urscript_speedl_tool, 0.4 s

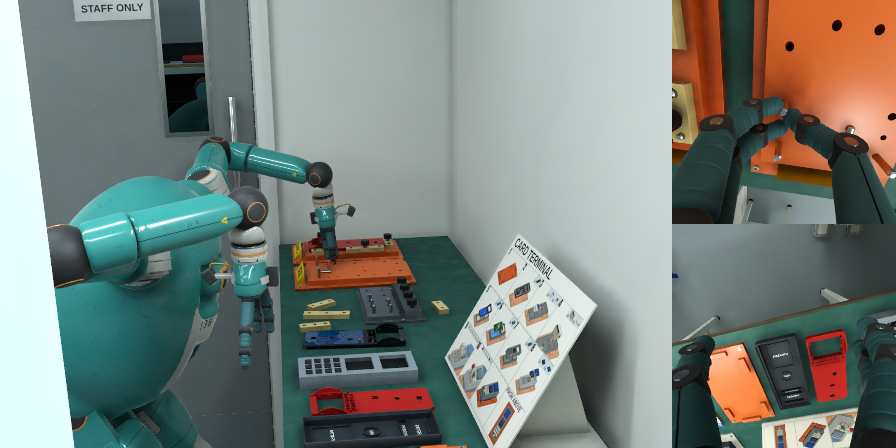R -157 549 1334, 0 100 1, 12 -1 99, 126, tips 0 -75 146, 12 74 147, -12 74 147. L -35 669 2230, 11 99 10, 12 9 -99, 0, tips 0 8 145, 12 -9 147, -12 -3 145. Base. Camera 720, -1 25 97, 100 4 0

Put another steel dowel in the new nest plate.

speedl(in_tool([0.000, 0.000, 0.000, 0.00, 0.00, 0.00]), a=5) # right
rq_move(0) # right
set_thumb([0.000, 0.000, 0.000]) # right
set_index([0.000, 0.000, 0.000]) # right
set_middle([0.000, 0.000, 0.000]) # right
speedl(in_tool([0.001, 0.000, -0.009, 0.00, 0.00, 0.00]), a=5) # left
rq_move(255) # left
set_thumb([0.000, 0.019, 0.005]) # left
set_index([0.000, -0.032, 0.011]) # left
set_middle([0.000, -0.012, 0.003]) # left
set_base([0.000, 0.000, 0.000])
